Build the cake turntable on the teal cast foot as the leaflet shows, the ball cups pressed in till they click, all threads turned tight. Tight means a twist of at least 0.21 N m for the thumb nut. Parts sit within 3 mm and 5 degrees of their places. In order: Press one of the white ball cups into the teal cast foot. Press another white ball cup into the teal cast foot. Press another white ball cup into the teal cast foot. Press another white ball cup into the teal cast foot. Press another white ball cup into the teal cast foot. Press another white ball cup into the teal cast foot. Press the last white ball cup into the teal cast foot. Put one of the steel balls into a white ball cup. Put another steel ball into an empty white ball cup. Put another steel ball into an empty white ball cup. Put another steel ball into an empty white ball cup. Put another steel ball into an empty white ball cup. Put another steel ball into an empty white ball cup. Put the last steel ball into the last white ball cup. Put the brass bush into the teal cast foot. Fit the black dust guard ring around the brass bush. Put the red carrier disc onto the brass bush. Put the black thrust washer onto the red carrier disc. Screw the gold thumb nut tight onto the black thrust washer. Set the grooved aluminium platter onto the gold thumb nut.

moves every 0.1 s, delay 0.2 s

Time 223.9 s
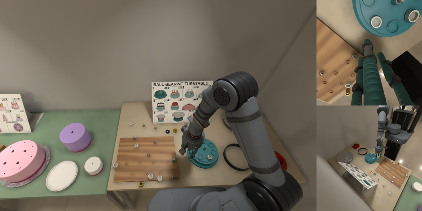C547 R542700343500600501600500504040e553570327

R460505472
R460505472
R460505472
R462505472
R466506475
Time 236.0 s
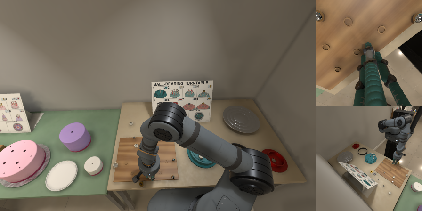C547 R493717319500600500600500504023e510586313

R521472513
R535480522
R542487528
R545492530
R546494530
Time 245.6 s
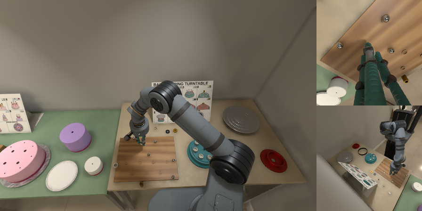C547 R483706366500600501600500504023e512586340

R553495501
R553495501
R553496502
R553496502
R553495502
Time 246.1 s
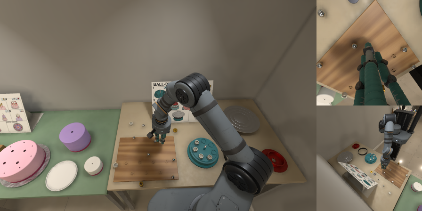C547 R510703367500600500600500504023e529581340

R554495502
R554495502
R553496502
R553495503
R553495502
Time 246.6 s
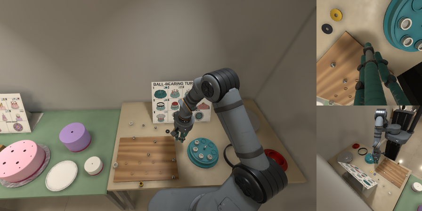C547 R539700368500600500600500504023e549576341

R553496502
R549499502
R543502501e529504497
R531509501e521509498
R519513501e512510503
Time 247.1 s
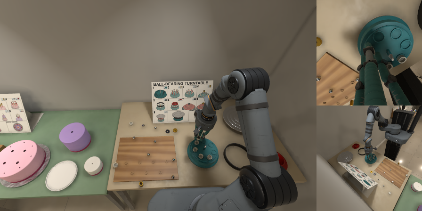C547 R566698369499600500600501504023e569573340

R508509501
R501503501
hold
R500500499
R501501500
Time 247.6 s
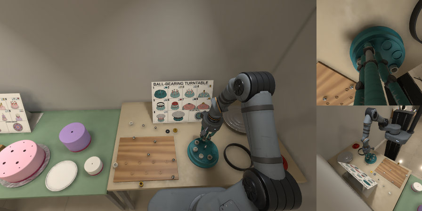C547 R574702369500600500600500504023e575577340

R500505500
R500508500
R500507500
R500505500
R500504500
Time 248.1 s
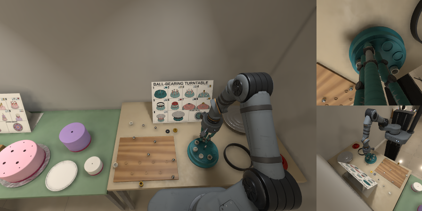C547 R574704369500600500600500504023e575578341

R500504500
R500505500
R500506500
R500508500
R500510500
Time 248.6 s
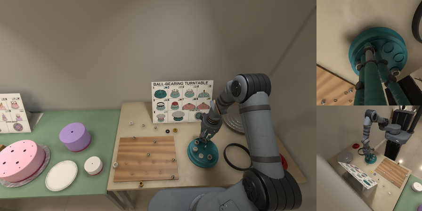C547 R574706370500600500600500504023e575580343

R500510500
R500509500
R500504500
R500499500
R500498500
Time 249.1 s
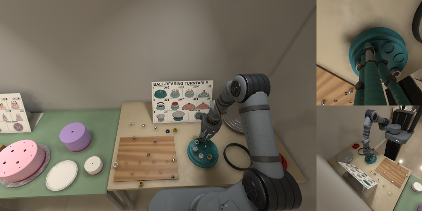C547 R574706370500600500600500504023e575580343

hold
hold
R500500499
hold
hold
hold
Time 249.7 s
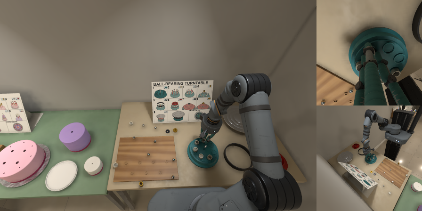C547 R574706369500600500600500504023e575580342

R500500499500500500512
hold
hold
hold
R500500501
hold
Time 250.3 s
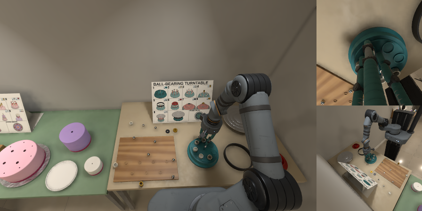C547 R574706369500600501600500504035e575580342

R499495500
R496481499
R488474497499500500505
R471481492
R457492489
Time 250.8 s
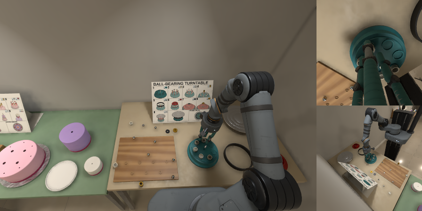C547 R571700369500600500600500504035e574574339

R450499488
R450502487
R450503486
R450502487500500501500
R450502487
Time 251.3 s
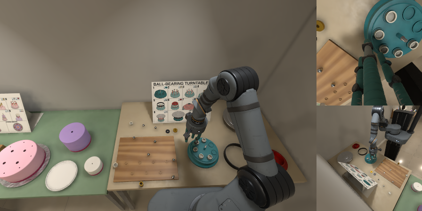C547 R549698363501600500600499504040e560572337

R450502487e467504493
R450503487e468506491
R450502486e466506492
R450502486
R450502487
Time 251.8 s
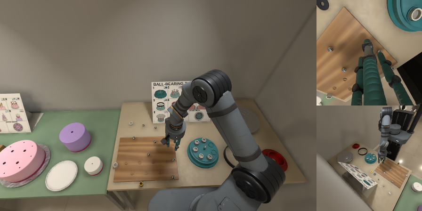C547 R519699355501600500600499504040e536574333

R450503487
R450502487
R450502487
R450502487
R451503487
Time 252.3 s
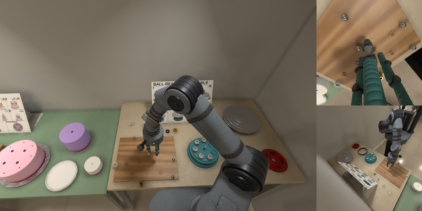C547 R492700347500600500600500504040e517577329

R450502488
R450502487
R450502487
R450503487
R452503488
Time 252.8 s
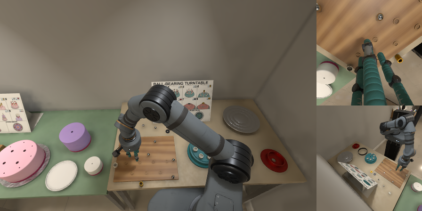C547 R467702341501600500600499504040e503581326

R456504489
R463505490
R473508493
R483509496
R492505498
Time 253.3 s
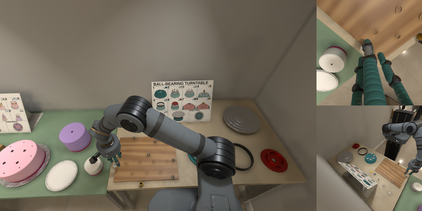C547 R443704334501600500600499504040e484590321

hold
hold
hold
R501509501
R501517502
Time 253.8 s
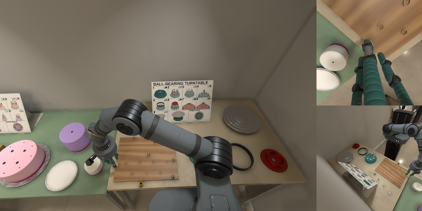C547 R441706333500600500600500504040e482592321

R500520502e499517502
R500518501
R501515500
R500510500
R499505500
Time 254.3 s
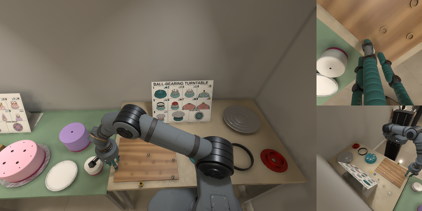C547 R441715334500600500600500504040e480599322

hold
hold
hold
R500500500500500500474
hold
hold
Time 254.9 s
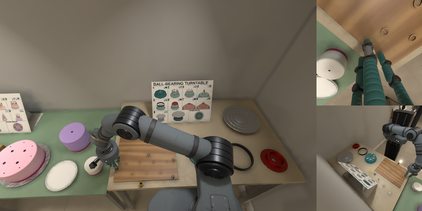C547 R441716334500600500600500504040e480600322

hold
hold
hold
hold
hold
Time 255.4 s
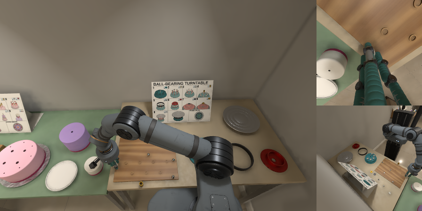C547 R441716334500600500600500504024e480600322

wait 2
R503486500
R508473501
R523472503
R539479504
R549486505
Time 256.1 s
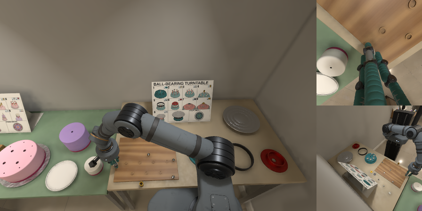C547 R444709334499600500600501504023e486592322

R553491506
R553494506
R552494505
R552494505
R553494506
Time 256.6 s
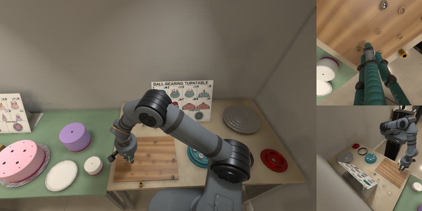C547 R468703337499600500600501504023e501582323

R553494506
R552494506
R552494505
R552494505
R553494506e537492501
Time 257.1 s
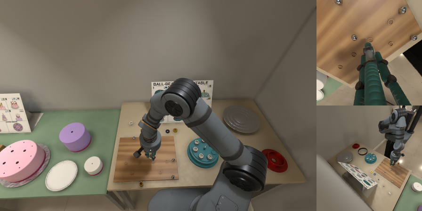C547 R496700341499600500600501504023e520574325

R553494506
R552494505
R552494506
R552494506
R553494506
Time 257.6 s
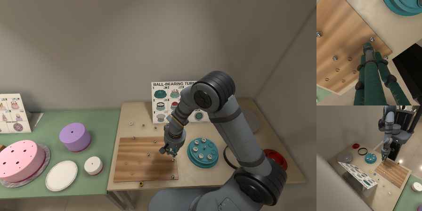C547 R527696344499600500600501504023e545568326

R553494506
R552494505
R552494506
R553494506
R553496506
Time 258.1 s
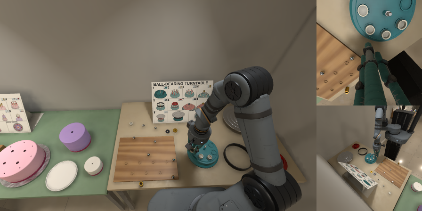C547 R556693347499600500600501504023e566564326

R551500506
R543511505e528512502
R533521504
R519525502
R507522502
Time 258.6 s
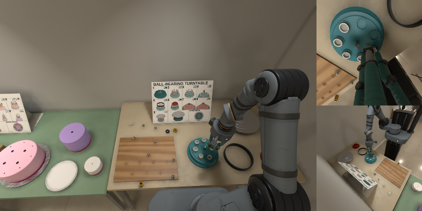C547 R580693350499600499600501504023e581566326

R501514501
hold
hold
hold
R499504500
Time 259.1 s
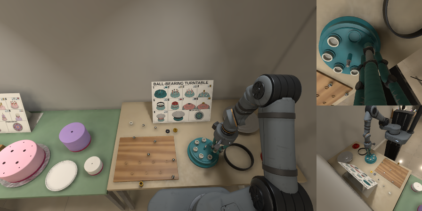C547 R585702351500600500600500504023e585572331

R499508501
R500508501
R500505500
R500504500
R500504500
